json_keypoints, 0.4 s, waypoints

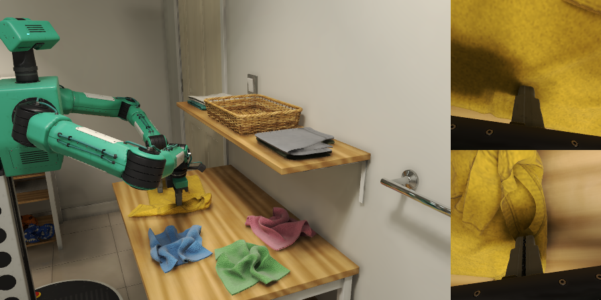R 519 -178 43, 1 16 -99, -1 -99 -16, 2. L 492 33 14, 0 -1 -100, 0 -100 1, 0. Base. Camera 193 -1525 679, 35 89 -30, 93 -37 -2
{"right": {"points": [517.9, -197.9, 161.8, 519.2, -167.4, 45.3, 519.1, -189.1, 41.7]}, "left": {"points": [492.0, 33.9, 134.4, 491.6, 22.9, 14.5, 491.6, 42.9, 14.3]}, "base": [0.0, 0.0, 0.000]}

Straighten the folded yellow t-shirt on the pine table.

{"right": {"points": [516.2, -233.6, 167.8, 516.8, -186.6, 56.9, 516.7, -206.6, 50.4]}, "left": {"points": [491.9, 33.9, 132.8, 491.6, 23.1, 12.9, 491.6, 43.3, 12.8]}, "base": [-0.1, 0.0, 0.000]}
